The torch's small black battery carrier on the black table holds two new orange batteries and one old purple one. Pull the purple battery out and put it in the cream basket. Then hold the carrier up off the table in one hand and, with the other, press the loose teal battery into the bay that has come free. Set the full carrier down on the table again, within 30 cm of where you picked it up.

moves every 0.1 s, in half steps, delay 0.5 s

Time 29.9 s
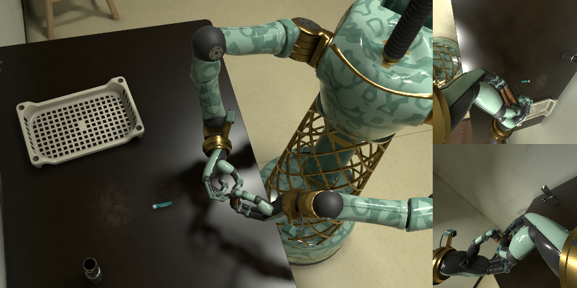C561 R529756361564494423423505436002t515530589i515552592m505538553e513710425 L531758360408508538492400502048t514491605i518430605m504430605e623720343

R502500502500502500500
hold
hold
hold
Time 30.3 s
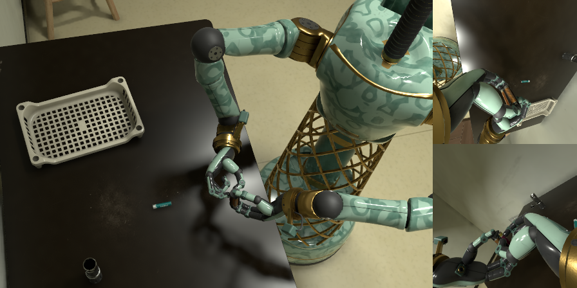C561 R529757361549495413413506451002t515530589i515552592m505538553e512711425 L530758360408508538492400502048t514491605i518430605m504430605e623720343

hold
hold
hold
hold
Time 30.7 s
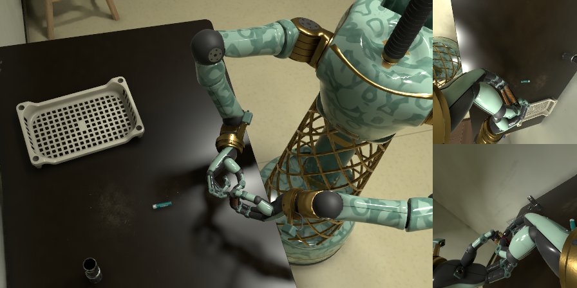C561 R528757361546495411411506454002t515530590i515551592m505538553e512712424 L530758360408508538492400502048t514491605i518430605m504430605e623720343

hold
hold
hold
Lt501468492
hold
hold
hold
Ri501492496
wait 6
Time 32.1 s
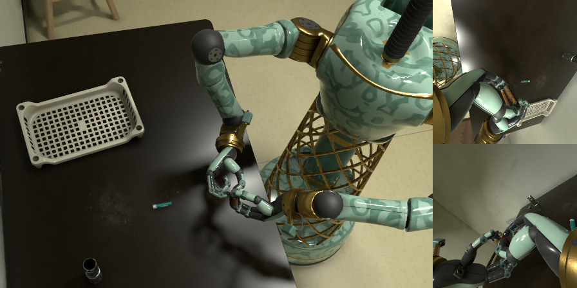C561 R528757361546495411411506454002t515530590i515551592m505538553e512712424 L530758360408508538492400502048t513491605i518430605m504430605e623720343

hold
hold
hold
Ri502492495
hold
hold
R504498500t500505498
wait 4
Ri501493496
hold
hold
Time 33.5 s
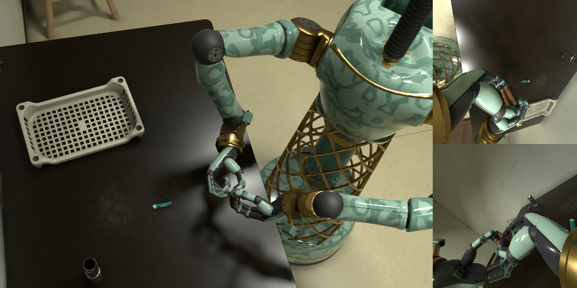C561 R528757361546495411411506454002t515530590i516551592m505538553e512712424 L531758360408508538492400502048t513491605i518430605m504430605e623720343

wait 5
R504498500500506500500
R504500502500512500500
R504500502502510500500
hold
hold
hold
